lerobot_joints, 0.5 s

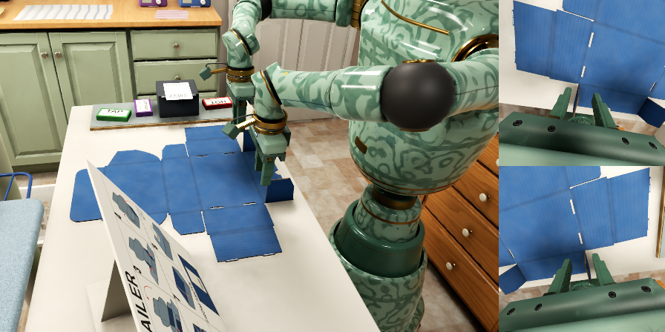R joints 93 34 -93 107 116 -98 103, 454 -113 90, 0 8 -100, -1 -100 -8, 38. L joints 109 31 -114 107 119 -78 94, 453 110 90, 0 -8 -100, 0 -100 8, 39. Torso joints 326. Base. Camera 691 795 606, -24 -79 -57, -97 25 6
{"right_j1.pos": 93.1, "right_j2.pos": 34.5, "right_j3.pos": -93.2, "right_j4.pos": 106.7, "right_j5.pos": 116.0, "right_j6.pos": -97.6, "right_j7.pos": 102.7, "right_grip.pos": 35, "left_j1.pos": 109.4, "left_j2.pos": 30.8, "left_j3.pos": -113.7, "left_j4.pos": 106.5, "left_j5.pos": 119.0, "left_j6.pos": -78.1, "left_j7.pos": 94.2, "left_grip.pos": 35, "t1.pos": 325.6, "forward.pos": 0.0, "left.pos": 0.0, "turn_left.pos": 0.0}

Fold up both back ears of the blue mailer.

{"right_j1.pos": 89.8, "right_j2.pos": 29.9, "right_j3.pos": -90.4, "right_j4.pos": 82.2, "right_j5.pos": 116.2, "right_j6.pos": -98.6, "right_j7.pos": 83.2, "right_grip.pos": 48, "left_j1.pos": 102.8, "left_j2.pos": 27.0, "left_j3.pos": -111.2, "left_j4.pos": 82.2, "left_j5.pos": 123.2, "left_j6.pos": -82.4, "left_j7.pos": 76.0, "left_grip.pos": 47, "t1.pos": 325.6, "forward.pos": 0.0, "left.pos": 0.0, "turn_left.pos": 0.0}
